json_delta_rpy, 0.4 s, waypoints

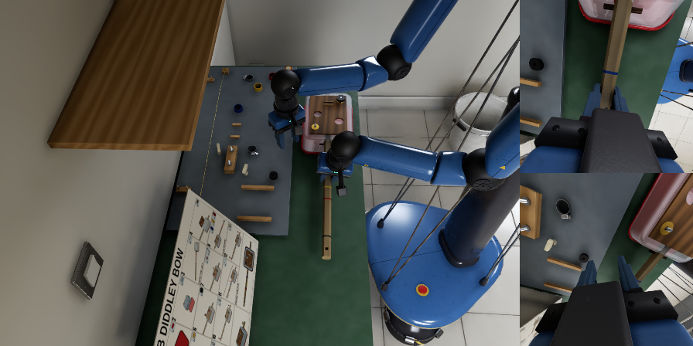R 539 -140 121, -1 0 -100, -94 -34 1, 41. L 443 -30 53, 9 -30 -95, -95 25 -17, 23. Base. Camera 687 723 1142, -4 -60 -80, -98 16 -8

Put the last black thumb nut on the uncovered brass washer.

{"right": {"position": {"x": 51.0, "y": 40.3, "z": -49.5}, "rotation": {"roll": -0.2, "pitch": -0.6, "yaw": 9.3}, "grip": 0.47}, "left": {"position": {"x": 0.1, "y": 0.2, "z": 0.0}, "rotation": {"roll": 0.0, "pitch": -0.1, "yaw": 0.1}, "grip": 0.13}, "base": {"forward": 0.0, "left": 0.1, "turn_left": 0.0}}
